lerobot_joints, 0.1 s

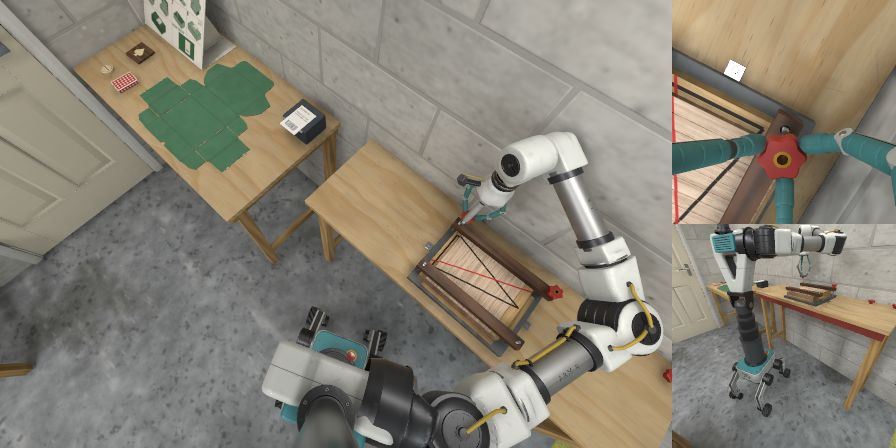R joints 90 49 -71 92 -93 105 -113, 559 -225 959, 0 0 -100, 90 -44 0, 29, tips 0 -22 197, 18 11 198, -18 11 198. Torso joints 288. Base. Head 20 69. Camera 107 11 1787, 34 13 -93, 34 -94 -1
{"j1.pos": 90.0, "j2.pos": 49.3, "j3.pos": -71.1, "j4.pos": 91.7, "j5.pos": -93.2, "j6.pos": 105.2, "j7.pos": -112.6, "grip.pos": 17, "thumb_x.pos": 0.0, "thumb_y.pos": -21.9, "thumb_z.pos": 197.4, "index_x.pos": 17.7, "index_y.pos": 10.8, "index_z.pos": 198.3, "middle_x.pos": -17.7, "middle_y.pos": 10.9, "middle_z.pos": 198.3, "t1.pos": 288.1, "forward.pos": 0.0, "left.pos": 0.0, "turn_left.pos": 0.0, "pan.pos": 19.6, "tilt.pos": 68.6}

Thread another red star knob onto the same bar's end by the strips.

{"j1.pos": 89.7, "j2.pos": 49.3, "j3.pos": -71.2, "j4.pos": 91.7, "j5.pos": -93.3, "j6.pos": 104.8, "j7.pos": -123.1, "grip.pos": 29, "thumb_x.pos": 0.0, "thumb_y.pos": 19.3, "thumb_z.pos": 179.4, "index_x.pos": -29.7, "index_y.pos": -21.7, "index_z.pos": 168.3, "middle_x.pos": 31.3, "middle_y.pos": -23.0, "middle_z.pos": 166.5, "t1.pos": 288.2, "forward.pos": -0.1, "left.pos": 0.0, "turn_left.pos": 0.0, "pan.pos": 19.6, "tilt.pos": 68.6}
